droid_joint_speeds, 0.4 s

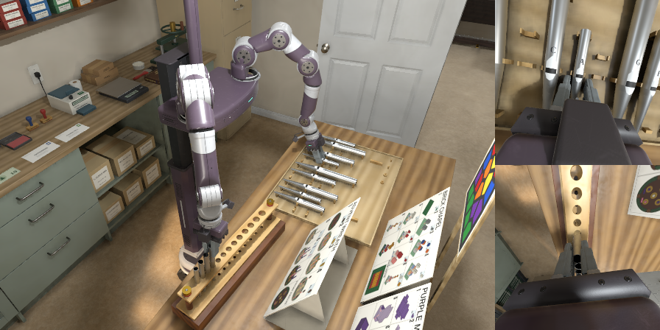R joints 49 53 14 85 -7 24 44, 357 -546 216, 1 -9 -100, 100 6 1, 17. L joints 21 63 56 65 -19 -27 -2, 423 290 30, 42 0 -91, 1 -100 0, 28. Torso joints 974. Base. Camera 810 -1109 1147, -38 67 -63, 87 49 0

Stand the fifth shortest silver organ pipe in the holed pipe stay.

[0.00, 0.01, 0.01, 0.00, -0.01, -0.03, 0.01, 0.64, 0.00, 0.00, 0.00, 0.00, 0.00, 0.01, 0.00, 0.88, 0.000, 0.000, 0.000, 0.000]
